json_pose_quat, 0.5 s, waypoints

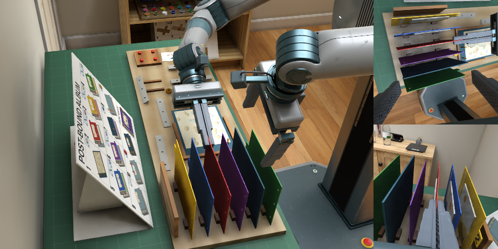R 632 180 149, 9 92 -37, 100 -9 3, 2. L 585 327 304, -3 -36 -93, -8 -93 36, 128. Base. Camera 959 926 924, -25 -71 -66, -95 31 3
{"right": {"position": [0.632, 0.180, 0.149], "rotation": [0.370, -0.605, -0.565, -0.421], "gripper": 0.002}, "left": {"position": [0.585, 0.327, 0.304], "rotation": [0.182, 0.982, -0.043, -0.009], "gripper": 0.128}, "base": [0.000, 0.000, 0.000]}

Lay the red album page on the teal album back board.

{"right": {"position": [0.629, 0.140, 0.203], "rotation": [0.370, -0.606, -0.565, -0.420], "gripper": 0.000}, "left": {"position": [0.586, 0.327, 0.303], "rotation": [0.180, 0.983, -0.039, -0.010]}}
